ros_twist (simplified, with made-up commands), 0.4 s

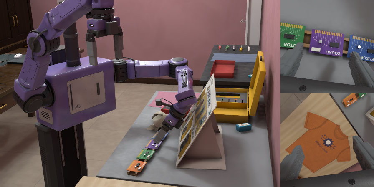R 512 -201 488, 0 0 -100, 0 100 0, 94. L 412 157 63, -50 -21 -84, -38 92 0, 88. Base. Camera 1387 -945 756, -67 67 -32, 72 69 -4

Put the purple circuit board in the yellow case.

right_twist: {linear: {x: 0.000, y: 0.000, z: 0.000}, angular: {x: 0.00, y: 0.00, z: 0.00}}
right_gripper: {position: 0.094}
left_twist: {linear: {x: -0.007, y: -0.004, z: -0.040}, angular: {x: 0.00, y: 0.00, z: 0.00}}
left_gripper: {position: 0.084}
cmd_vel: {linear: {x: 0.000, y: 0.000}, angular: {z: 0.000}}
